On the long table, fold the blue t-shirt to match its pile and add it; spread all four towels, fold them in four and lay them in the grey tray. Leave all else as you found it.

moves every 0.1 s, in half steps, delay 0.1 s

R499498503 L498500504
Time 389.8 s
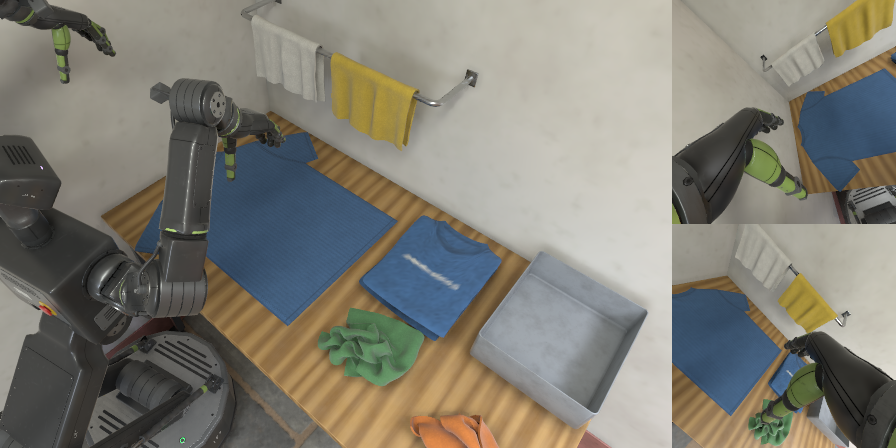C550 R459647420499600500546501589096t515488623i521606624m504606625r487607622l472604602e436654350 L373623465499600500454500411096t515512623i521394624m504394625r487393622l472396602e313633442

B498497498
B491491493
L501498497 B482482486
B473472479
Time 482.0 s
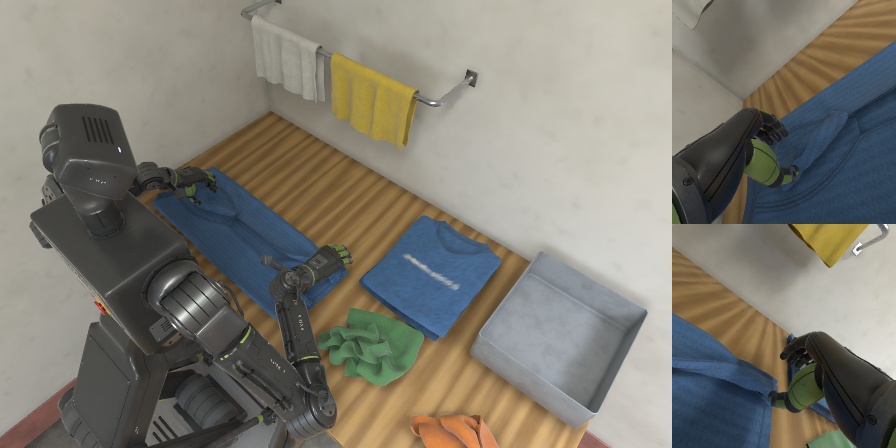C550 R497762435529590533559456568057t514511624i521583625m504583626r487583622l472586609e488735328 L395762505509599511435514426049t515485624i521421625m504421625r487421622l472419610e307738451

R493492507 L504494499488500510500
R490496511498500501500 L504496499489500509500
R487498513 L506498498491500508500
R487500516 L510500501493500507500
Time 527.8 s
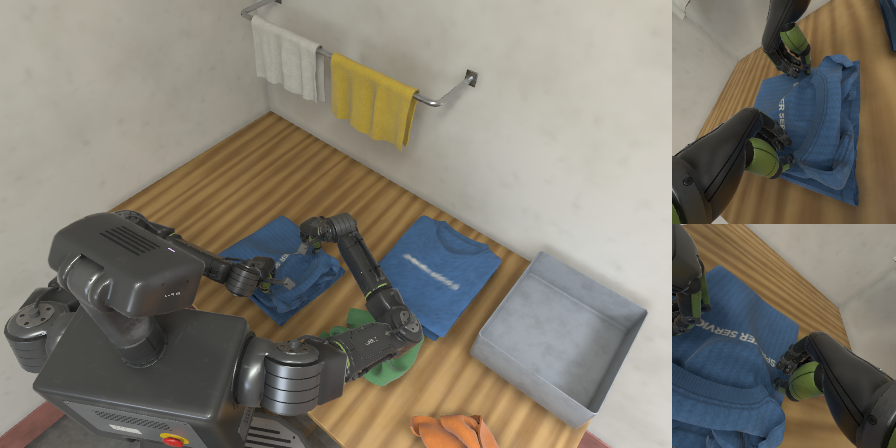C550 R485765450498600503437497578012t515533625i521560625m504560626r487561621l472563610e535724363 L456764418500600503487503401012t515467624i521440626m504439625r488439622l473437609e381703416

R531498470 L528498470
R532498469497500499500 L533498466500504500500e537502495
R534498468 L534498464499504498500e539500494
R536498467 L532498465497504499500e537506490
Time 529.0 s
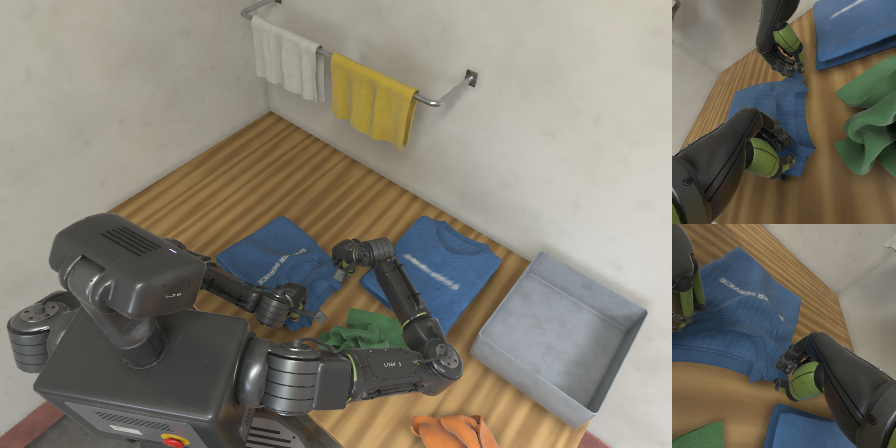C550 R509765429500600501438499579012t515533625i521560625m504560626r487561621l472563610e550716341 L478765398500600500477500403012t515467624i521440626m504439625r488439622l473437609e401718404

R513498484 L512498485500504500500e511518483
R508488490 L510490489
R505482492 L506482491499502498500
R506474494500502500500 L503474493499504498500
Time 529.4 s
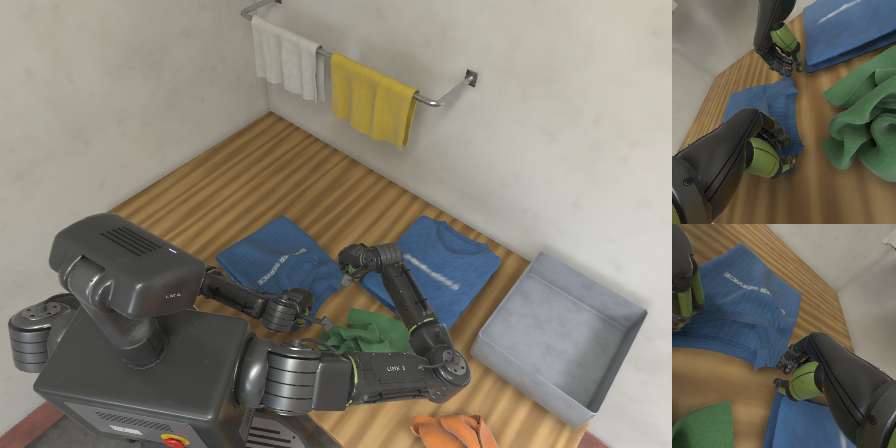C550 R511764427500600501439500579012t515533625i521560625m504560626r487561621l472563610e552714339 L481764395500600500475500403012t515467624i521440626m504439625r488439622l473437609e403720402

R503468493 L503470493
R501464494 L501466494
R501466494 L502466496500502500500e512474511
R499466496 L501466497e510472512
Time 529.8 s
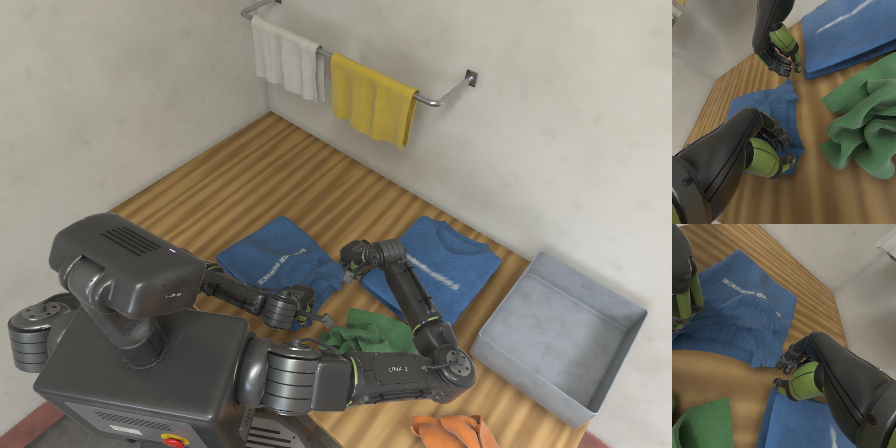C550 R513757426500600501440500580012t515533625i521560625m504560626r487561621l472563610e554711338 L481757394500600500473500404012t515467624i521440626m504439625r488439622l473437609e405717403

R499468498 L499468498
R499478498500502500500 L497480499500502500500
hold
hold
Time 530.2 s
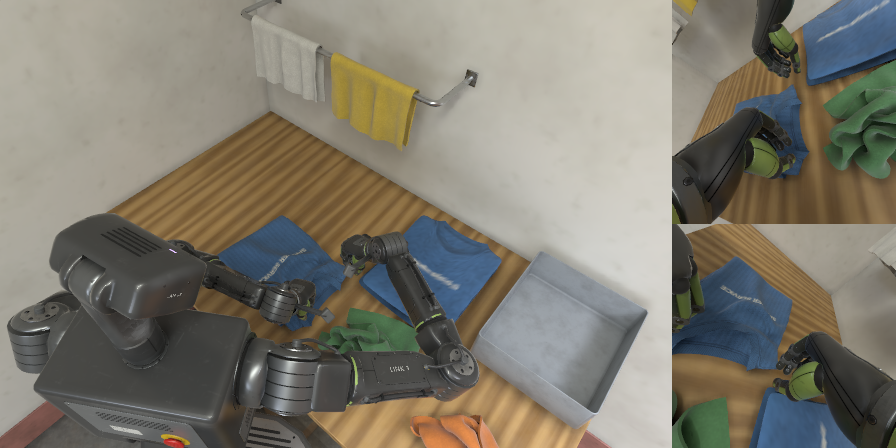C550 R513753426500600501440500580012t515533625i521560625m504560626r487561621l472563610e554710338 L482753394500600500472500404012t515467624i521440626m504439625r488439622l473437609e406714404

hold
R488494500500506500500 L480494513502504499500
R478488500500514500500 L460488531502508499500
R471484500500518500500 L449484538500512500500
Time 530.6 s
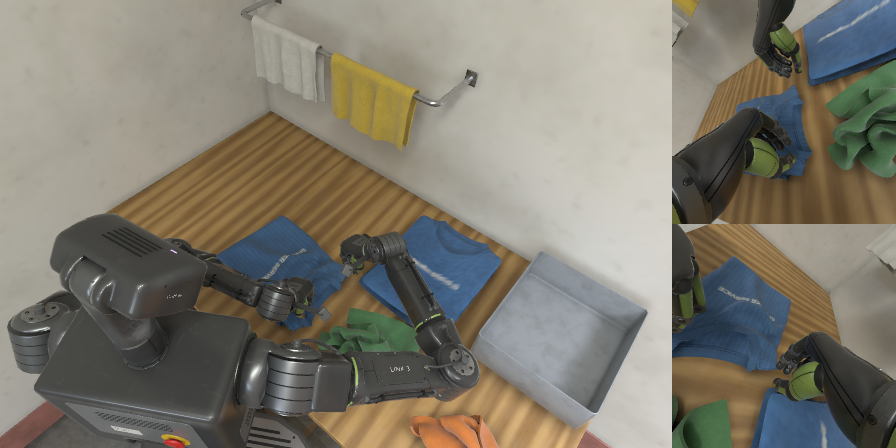C550 R511752426500600500444500583012t515533625i521560625m504560626r487561621l472563610e554710338 L478752398500600500469500405012t515467624i521440626m504439625r488439622l473437609e400714407

R469484501500518500500 L449484538500512500500
R468486499500520500500 L450484540500514500500e434480527
R468486499500522500500 L447484544500514500500e425476525
R463484498498522501500 L442482547500514500500
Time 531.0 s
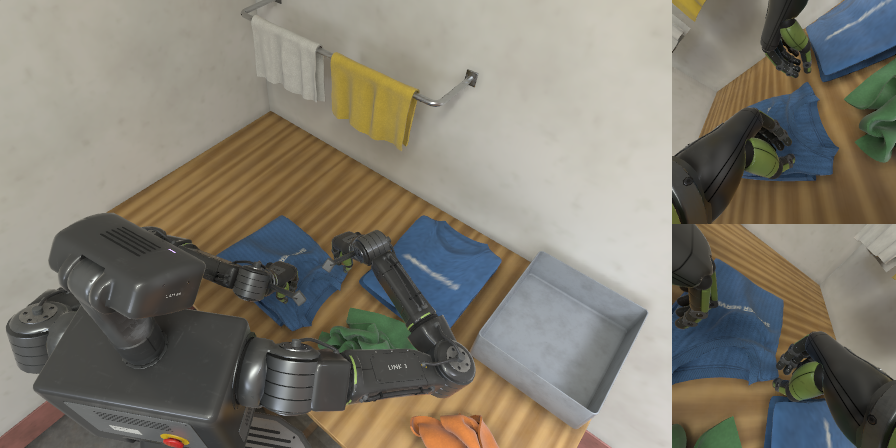C550 R504749427500600500460500591012t515533625i521560625m504560626r487561621l472563610e553712341 L465749408500600500458500409012t515467624i521440626m504439625r488439622l473437609e385710413

R457484500498524501500 L436482549500516500500
R451486498500526500500 L434484553500518500500
R448486498500528500500t500499500i500501500m500501500r500501500l500501500 L432488554500520500500t500501500i500499500r500499500l500499500
R445488496500530500500 L432490554500520500500
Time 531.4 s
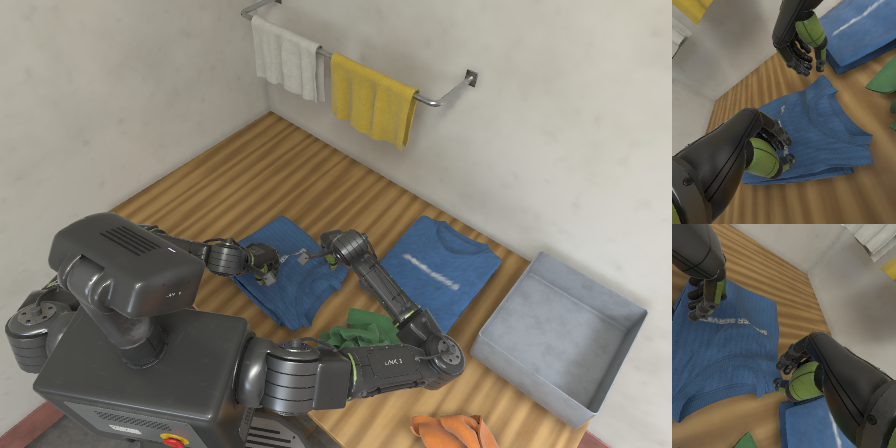C550 R493746427500600500479500598013t515533625i521561625m504560626r487561621l472563610e548716347 L451746420500600501446500416013t515467624i521439625m504439625r488439622l473437609e365706414

R440494496500532500500t500496500i500504500m500505500r500505500l500505500 L432492554499520498500t500505500i500495500m500495500r500495500l500495500e407474489
R436496497500530500500t500495500i500505500m500505500l500505500 L434494553499520498500e411472484
R430498496500530500500i500504500 L434496553500522500500t500505500i500495500m500494500r500495500l500495500
R427498495500530500500t500493500i500507500m500507500r500506500l500506500 L435496554502522499500t500506500i500494500m500494500r500494500l500494500
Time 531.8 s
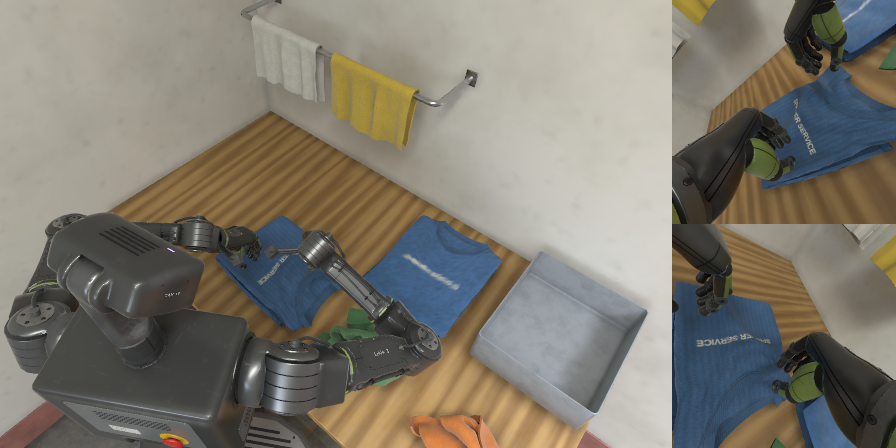C550 R479746426500600500502500600023t514528625i521566625m504565626r487566621l472568610e538724358 L437745432500600500433500426023t515472624i521434625m504434625r488433622l473431609e345700411

R426498493500530500500t501496500i500504500m500504500r500504500l500504500 L436498552500520500500t500505500m500495500
R425498492500528500500t501492500i500508500m500509500r500509500l500509500e427524560 L439498549500520500500t500508500i500492500m500492500r500492500l500492500
R422500491498528501500t500497500i500503500m500503500r500504500l500503500e422520556 L442498547499520498500t500505500i500495500m500495500r500495500l500495500
R424500490498526501500t500491500i500509500m500509500r500509500l500509500 L446498545499520498500t500509500i500492500m500492500r500492500l500492500
